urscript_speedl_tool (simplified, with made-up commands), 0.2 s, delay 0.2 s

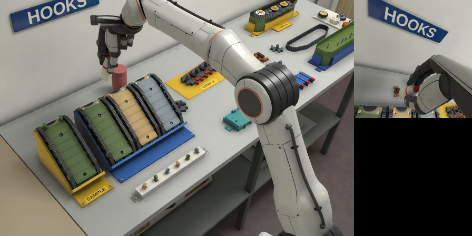R -166 732 1048, -14 99 -7, -38 2 93, 26, tips 22 43 177, 34 90 178, 9 91 177, -14 60 80, -31 59 73. Camera 1773, 4 67 74, 100 -6 0

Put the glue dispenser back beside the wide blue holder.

speedl(in_tool([0.070, -0.003, 0.220, -0.05, -0.49, 0.73]), a=5)
rq_move(235)
set_thumb([0.000, 0.000, 0.000])
set_index([0.000, 0.000, 0.000])
set_middle([0.000, 0.000, 0.000])
set_ring([0.000, 0.000, 0.000])
set_little([0.000, 0.000, 0.000])
